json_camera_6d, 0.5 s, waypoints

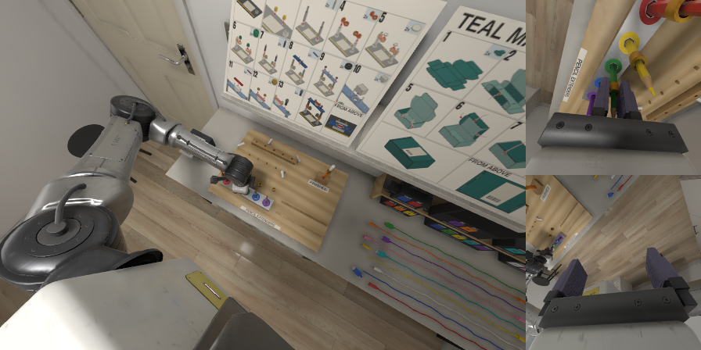R 348 212 152, 0 36 93, 50 81 -32, 94. L -76 47 719, 0 36 93, 15 -92 35, 15. Base. Head 37 69. Camera 814, 0 -36 -93
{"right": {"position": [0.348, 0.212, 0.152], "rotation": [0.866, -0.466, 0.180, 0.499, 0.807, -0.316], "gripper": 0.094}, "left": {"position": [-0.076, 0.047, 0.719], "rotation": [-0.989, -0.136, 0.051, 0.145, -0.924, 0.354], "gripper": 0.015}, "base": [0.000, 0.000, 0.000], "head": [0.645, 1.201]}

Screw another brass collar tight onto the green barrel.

{"right": {"position": [0.348, 0.212, 0.152], "rotation": [0.867, -0.465, 0.180, 0.499, 0.807, -0.316], "gripper": 0.094}, "left": {"position": [-0.076, 0.048, 0.719], "rotation": [-0.999, -0.033, 0.012, 0.036, -0.933, 0.359], "gripper": 0.025}, "base": [0.000, 0.000, 0.000], "head": [0.644, 1.200]}
